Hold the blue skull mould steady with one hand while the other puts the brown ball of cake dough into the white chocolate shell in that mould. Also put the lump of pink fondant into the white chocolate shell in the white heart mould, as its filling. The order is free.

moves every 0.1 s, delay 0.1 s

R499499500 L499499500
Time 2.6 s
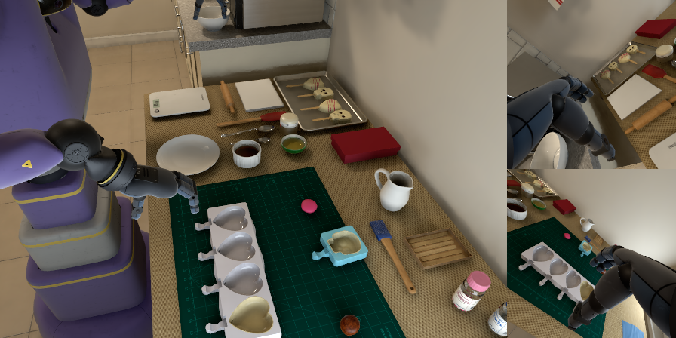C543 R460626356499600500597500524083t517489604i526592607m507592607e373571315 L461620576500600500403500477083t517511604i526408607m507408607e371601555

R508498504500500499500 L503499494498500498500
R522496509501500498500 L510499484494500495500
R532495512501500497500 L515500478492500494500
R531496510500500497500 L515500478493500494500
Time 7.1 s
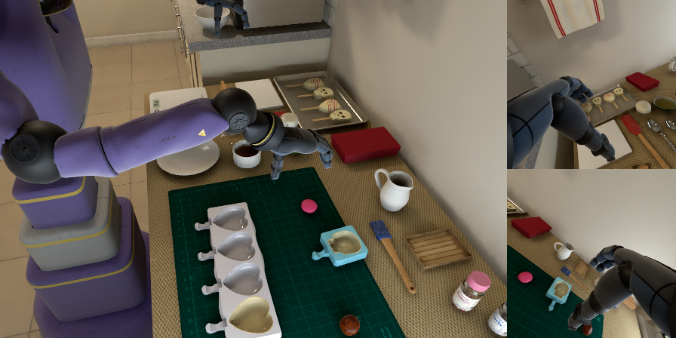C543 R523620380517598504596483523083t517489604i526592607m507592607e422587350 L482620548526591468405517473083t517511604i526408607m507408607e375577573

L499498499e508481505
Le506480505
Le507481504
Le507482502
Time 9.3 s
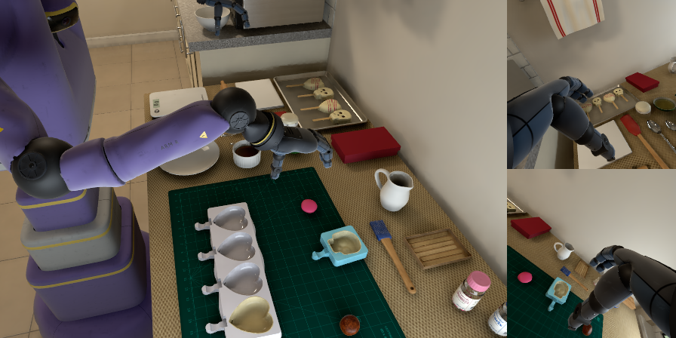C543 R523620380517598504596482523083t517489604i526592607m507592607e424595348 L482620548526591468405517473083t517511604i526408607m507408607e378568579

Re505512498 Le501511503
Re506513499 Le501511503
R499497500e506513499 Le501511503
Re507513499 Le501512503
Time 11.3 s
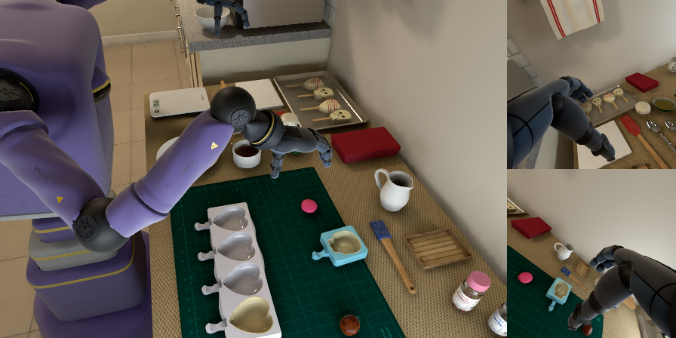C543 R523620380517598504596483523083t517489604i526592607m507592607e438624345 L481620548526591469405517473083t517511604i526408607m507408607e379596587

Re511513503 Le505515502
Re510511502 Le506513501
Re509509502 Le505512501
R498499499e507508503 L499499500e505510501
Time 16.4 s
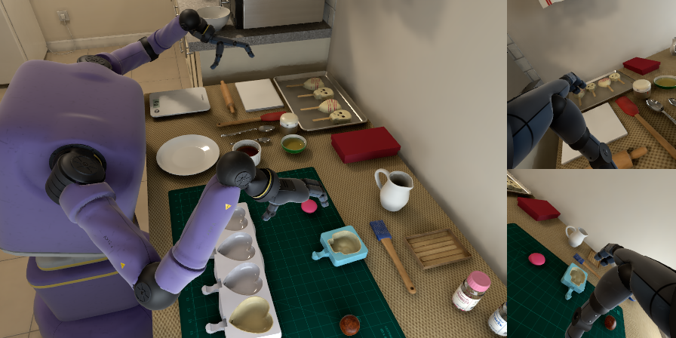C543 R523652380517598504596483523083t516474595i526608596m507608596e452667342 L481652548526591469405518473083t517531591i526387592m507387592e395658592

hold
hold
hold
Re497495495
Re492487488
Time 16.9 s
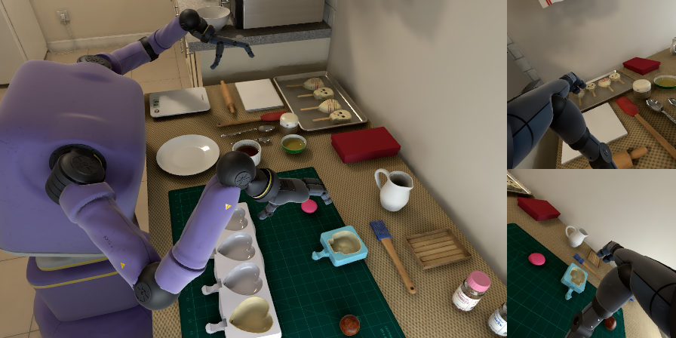C543 R523652380517598504596483523083t517469591i526613592m507613592e452667342 L481652548526591469405518473083t517531591i526387592m507387592e395658592

Re490483486
Re490483487
Re491483488
Re492483490
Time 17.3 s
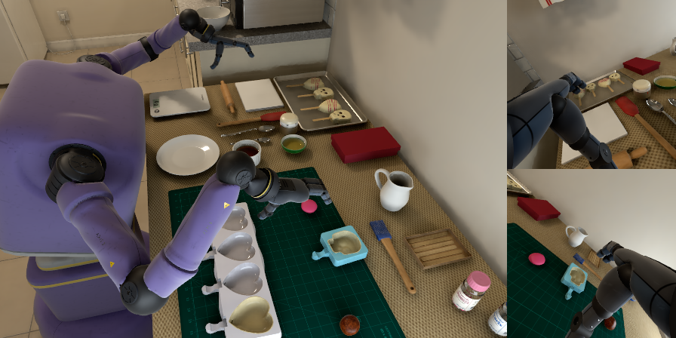C543 R523652380517599504596483523083t517469590i526613592m507613592e448661336 L481652548526591469405518473083t517531591i526387592m507387592e395658592

Re493484492
Re493486493
Re493487494
hold
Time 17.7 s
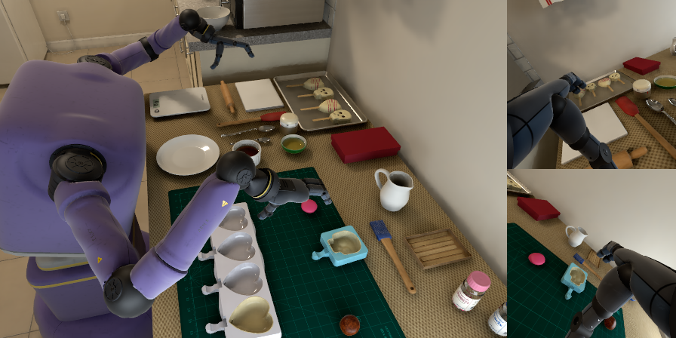C543 R523652380517599504596483523083t517469590i526613592m507613592e443652331 L481652548526591469405518473083t517531591i526387592m507387592e395658592

hold
hold
hold
hold
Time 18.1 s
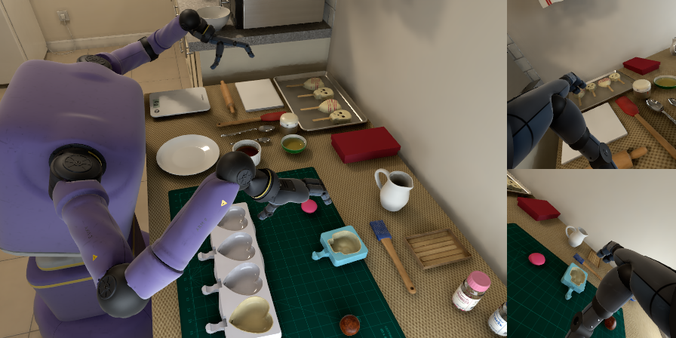C543 R523652380517598504596483523083t517469590i526613592m507613592e442651331 L481652548526591469405518473083t517531591i526387592m507387592e395658592

R504506512500500501500t500503503i500494505m500494505
R510515524500500503500t500509508i500488509m500488509
R515520532499500505500t500511508i500488509m500488509
R515521535499500505500t500509506i500488508m500488508e528508525
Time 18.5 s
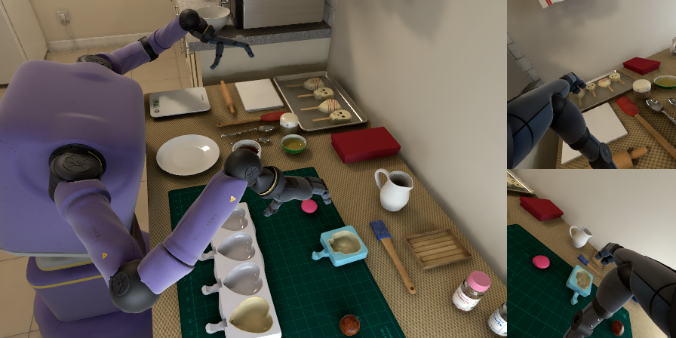C543 R526657386514599504596486523083t517474595i526605598m507605598e446653334 L481652548526591469405518473083t517531591i526387592m507387592e395658592

R515522536499500505500t500506504i500488507m500488507
R516521535499500504500i500488505m500488505
R516522535499500504500t500504502i500488502m500488502
R515522535499500505500t500506503i500490501m500490501
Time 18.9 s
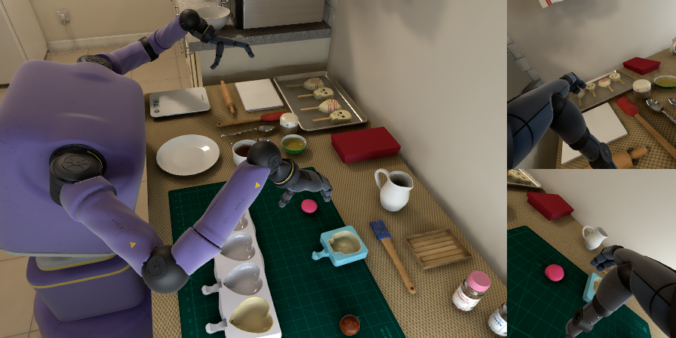C543 R533667402506600502597494524083t517482601i526591606m507591606e457657345 L481652548526591469405518473083t517531591i526387592m507387592e395658592

R513520532499500504500t500508504i500495500m500495500
R511516527499500503500t499509504i500497500m500497500
R506509515i500499500m500499500
Rt500508502i500492500m500496500
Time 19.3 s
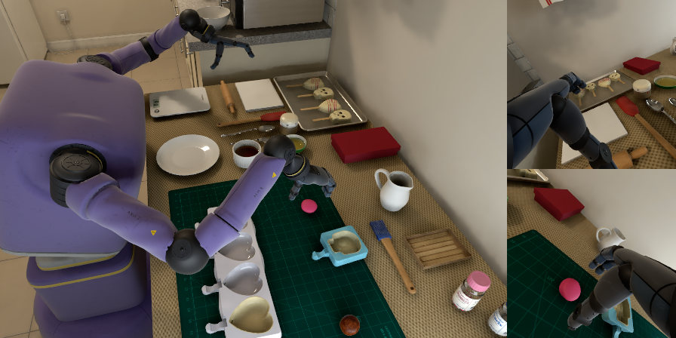C543 R538675415500600500597500524077t517491605i526584606m507584606e465660357 L481652548526591469405518473083t517531591i526387592m507387592e395658592

R499499499500500500500t500505501i500499500m500499500
Rt500511502i500493500m500497500
R499501500t500503500i500499500
R499512502t500502499
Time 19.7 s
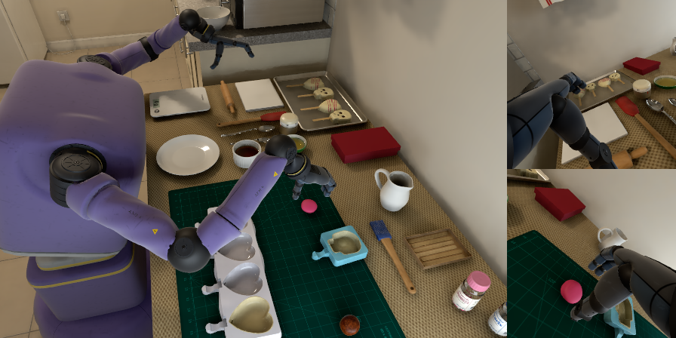C543 R538676415500600500597500524065t517499607i526580607m507580607e466660359 L481652548526591468405518473083t517531591i526387592m507387592e395658592

R499523503
R499526502t500501499
R499523501t500502500i500497500m500498500
R499518500t500501500i500499500m500499500
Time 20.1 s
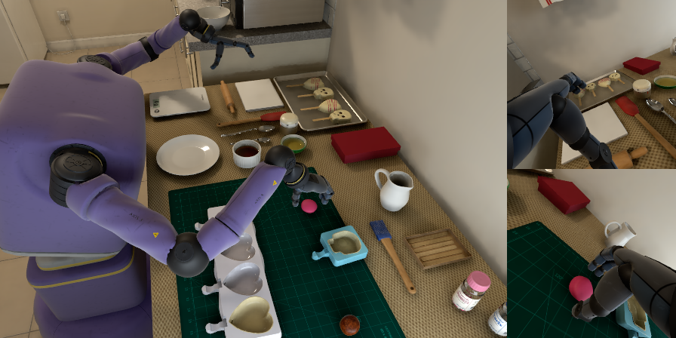C543 R538685416500600500597500524063t517501605i526579607m507579607e465664358 L481652548526591468405518473083t517531591i526387592m507387592e395658592

R498513500i500500499m500500499
R499507500i500501500m500501500
R499501500
hold
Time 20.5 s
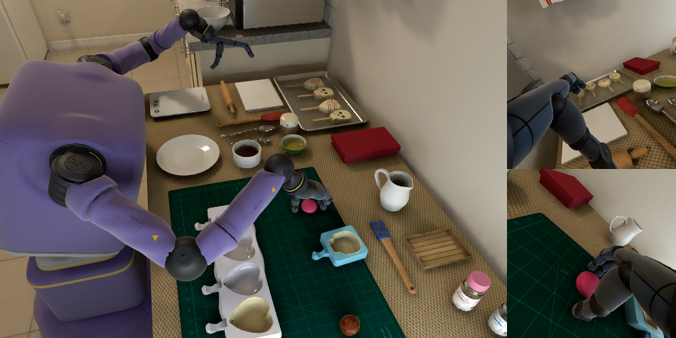C543 R538690416500600500597500524062t517501606i526578606m507578606e464667358 L481652548526591468405518473083t517531591i526387592m507387592e395658592

hold
R499500500t500512500i500488500m500488500
R499499500
Rt500512500i500488500m500488500
Rt500502500i500499500m500500499
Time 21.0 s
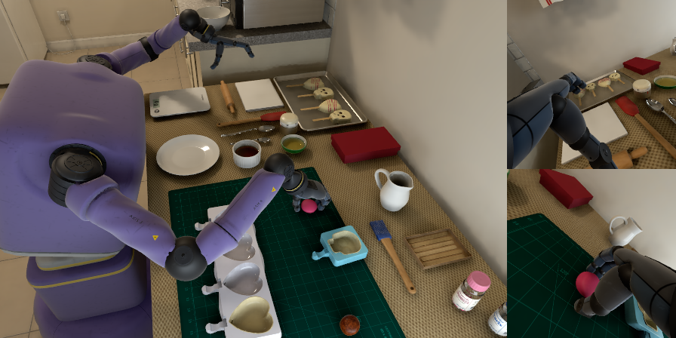C543 R538690416500600500597500524045t517509606i526569607m507569607e464667358 L481652548526591468405518473083t517531591i526387592m507387592e395658592

Rt500506500i500497500m500499500
Rt500510499i500494499m500498499
Rt500511499m500496500
R499498499t501511499i500493499m500496500
R499488499t501509499i500493499m500496500
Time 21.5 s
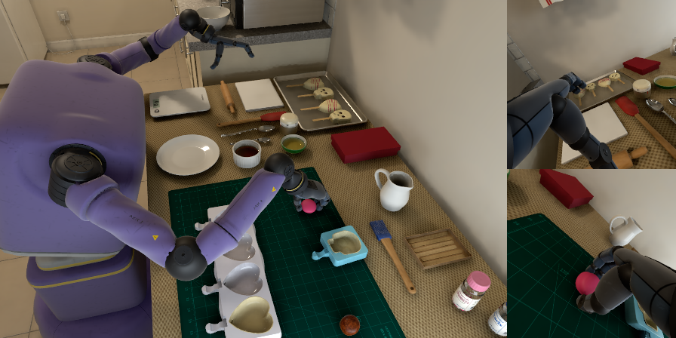C543 R538690416500600500597500524035t517515605i526565606m507565606e464667358 L481652548526591468405518473083t517531591i526387592m507387592e395658592

R499476499t500508499i500493499
R497465497t500504499i500495499m500497500e505483501
R494461491t500502500
R487469476500499500500i500498500
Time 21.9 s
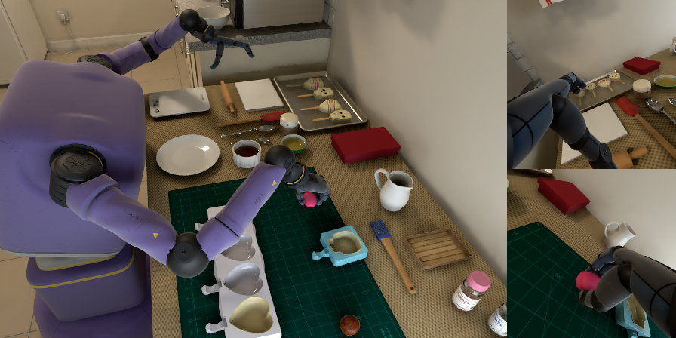C543 R538682416500600500597500524024t517521605i526561606m507561606e465663358 L481652548526591468405518473083t517531591i526387592m507387592e395658592

R480483463t500500501
R477493455
R476498454500499500500m500499500
R476500454
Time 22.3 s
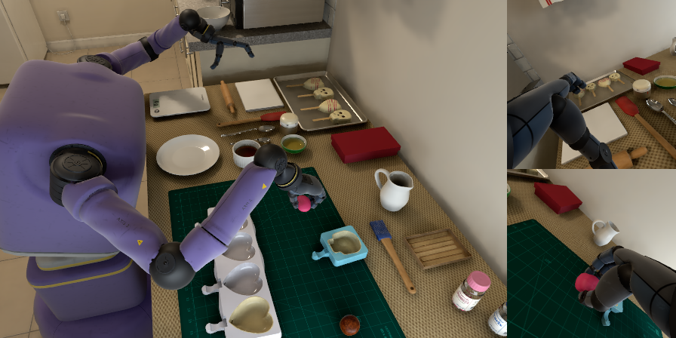C543 R530673399500600500597500525024t517520606i526560606m507560606e455659342 L481652548526591468405518473083t517531591i526387592m507387592e395658592

R476500454500499500500
R476500454m500499500
R476500454500499500500
R476500454
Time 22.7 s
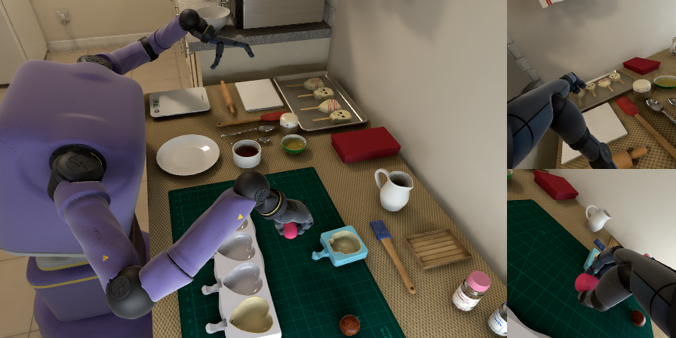C543 R521674381500600500597500526024t517520606i526560606m507560606e442655331 L481652548526591468405518473083t517531591i526387592m507387592e395658592

R476500454500499500500
R476500454
R476500455i500499500
R476500454500499500500e464476493
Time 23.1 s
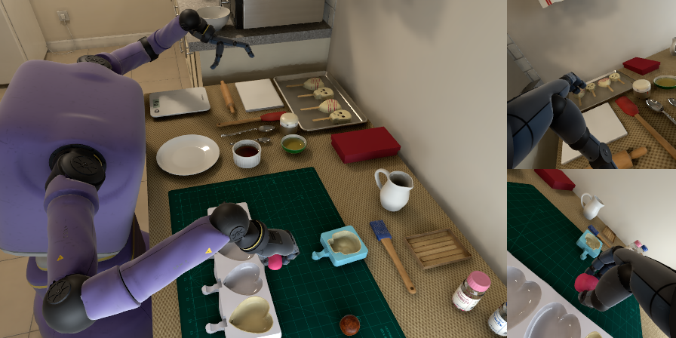C543 R511675361500600500596500527024t517520606i526560606m507560606e422644321 L481652548526591468405518473083t517531591i526387592m507387592e395658592

R476500455e467481496
R478500458e474483499
R481500464499499501500m500499500e480488500
R488500479t500501500
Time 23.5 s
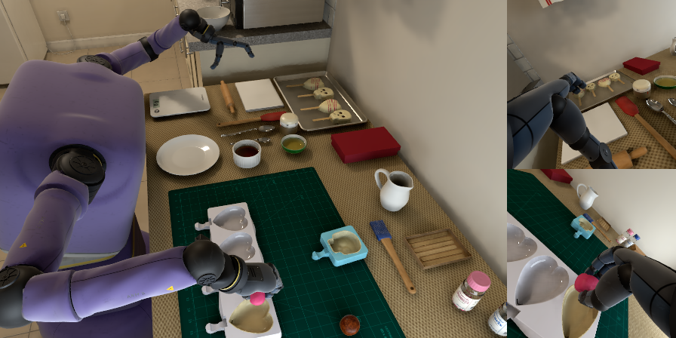C543 R502676342500600501596499528024t517520606i526559606m507559606e406633319 L481652548526591469405518473083t517531591i526387592m507387592e395658592

R495499494500500500500i500499500
hold
hold
R500512501i500499500
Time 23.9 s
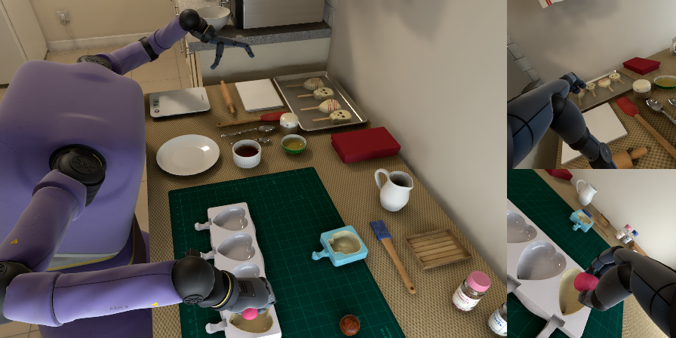C543 R499676336500600500596500529023t517520606i526559606m507559606e403632319 L481652548526591469405518473083t517531591i526387592m507387592e395658592

R500525503
R499526502m500499500
R499519501
R499509500i500499500
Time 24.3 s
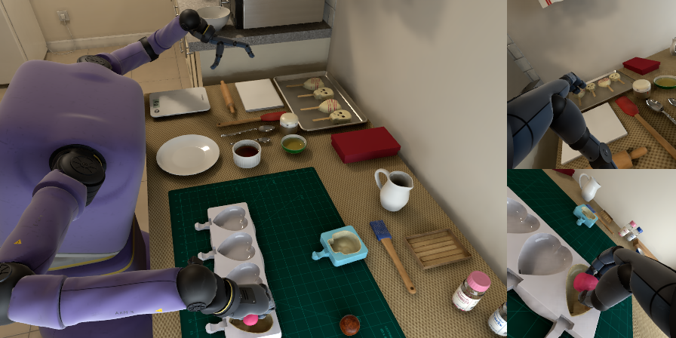C543 R499685337500600500596500529023t517520606i526559606m507559606e404632319 L481652548526591469405518473083t517531591i526387592m507387592e395658592

R499502501
hold
Ri500499500m500499500
hold
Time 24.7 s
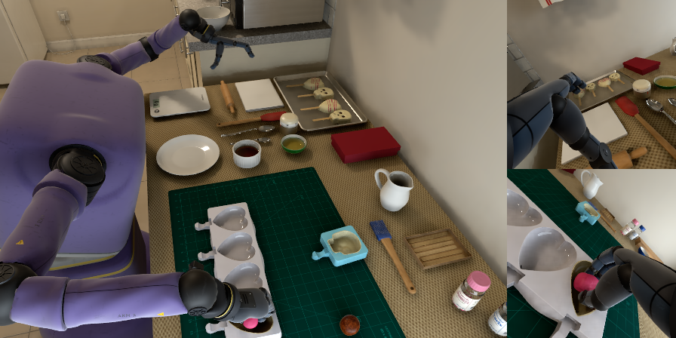C543 R499687337500600500596500529023t517520606i526558607m507558607e404632319 L481652548526591469405518473083t517531591i526387592m507387592e395658592

R499497500t500499500i500502500m500502500
R499495500t500494500i500507500m500507500
R499486500t500491500i500510500m500510500
R500476501i500509500m500509500
R507469506
